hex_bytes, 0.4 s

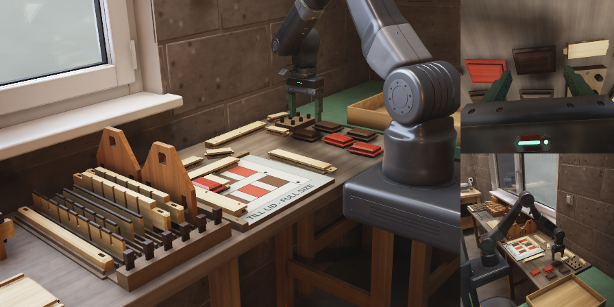R 201 484 1606, 0 100 0, -71 0 70, 85. Base. Camera 1359, -2 35 94, 100 6 0

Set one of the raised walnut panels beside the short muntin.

80B7D58EF7F68108003AA800800800
